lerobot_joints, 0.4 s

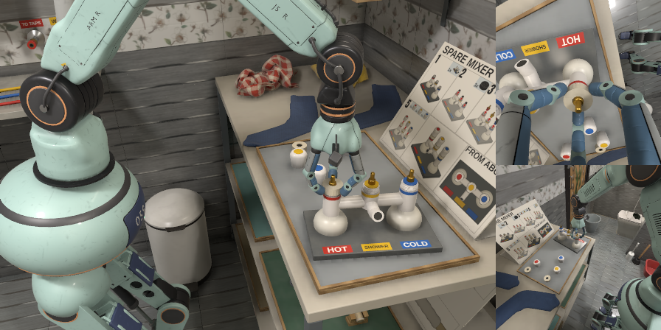R joints 11 28 97 2 48 -153, 494 -98 132, -1 0 -100, -78 63 1, 37, tips 0 -26 147, 22 12 147, -25 14 146. Torso joints 280. Base. Camera 366 -806 645, -4 84 -54, 100 1 -6
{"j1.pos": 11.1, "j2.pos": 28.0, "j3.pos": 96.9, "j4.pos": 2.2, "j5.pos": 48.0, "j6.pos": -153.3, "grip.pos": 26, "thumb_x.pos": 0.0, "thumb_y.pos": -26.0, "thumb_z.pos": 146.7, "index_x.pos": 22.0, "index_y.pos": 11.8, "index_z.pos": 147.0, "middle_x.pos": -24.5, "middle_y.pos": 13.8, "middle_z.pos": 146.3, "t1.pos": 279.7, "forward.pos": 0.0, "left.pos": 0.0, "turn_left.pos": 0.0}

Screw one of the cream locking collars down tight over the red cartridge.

{"j1.pos": 11.2, "j2.pos": 27.9, "j3.pos": 97.3, "j4.pos": 2.6, "j5.pos": 47.5, "j6.pos": -102.5, "grip.pos": 13, "thumb_x.pos": 0.0, "thumb_y.pos": -6.5, "thumb_z.pos": 137.5, "index_x.pos": -3.2, "index_y.pos": -0.6, "index_z.pos": 132.7, "middle_x.pos": 0.2, "middle_y.pos": -0.5, "middle_z.pos": 134.1, "t1.pos": 279.7, "forward.pos": 0.0, "left.pos": 0.0, "turn_left.pos": 0.0}
